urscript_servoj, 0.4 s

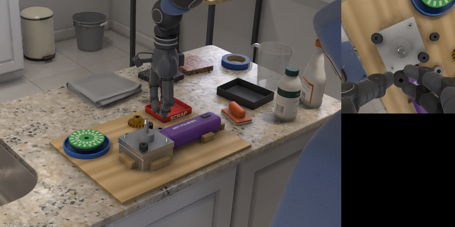R joints 144 17 -127 115 -51 39 -148, 641 -19 1079, 0 1 -100, 89 -46 0, 12, tips 0 -17 176, 15 18 178, -15 17 178. Torso joints 565. Base. Camera -369 881 1784, 65 -60 -47, -66 -75 4
servoj([2.5121, 0.2971, -2.2230, 2.0095, -0.8954, 0.6756, -2.5824])
rq_move(236)
set_thumb([0.000, -0.017, 0.176])
set_index([0.015, 0.018, 0.178])
set_middle([-0.015, 0.017, 0.178])
set_torso([0.565])
set_base([0.000, 0.000, 0.0000])

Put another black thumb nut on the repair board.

servoj([2.3926, 0.2295, -2.2374, 1.7714, -0.9769, 0.6905, -2.2003])
rq_move(255)
set_thumb([0.000, -0.008, 0.173])
set_index([0.015, 0.011, 0.175])
set_middle([-0.015, 0.011, 0.175])
set_base([0.000, 0.000, -0.0004])
